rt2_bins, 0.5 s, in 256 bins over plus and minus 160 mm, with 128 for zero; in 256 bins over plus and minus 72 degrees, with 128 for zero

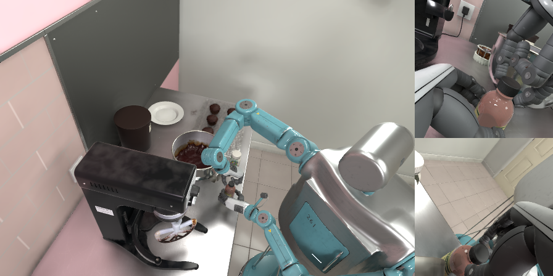R 237 -368 114, 1 1 -100, -92 38 0, 21, tips 15 22 124, 15 72 125, 6 44 74. L 240 -360 56, -33 -84 -43, -93 37 0, 40, tips 16 -19 124, 22 -74 125, 4 -74 125. Camera 715 150 1076, -37 -60 -71, -89 46 8

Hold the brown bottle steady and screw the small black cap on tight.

0 129 128 128 128 127 201 199 128 128 128 128 128 128 128 128 128 128 128 128 128 128 128 186 128 128 128 128 128 128 128 128 128
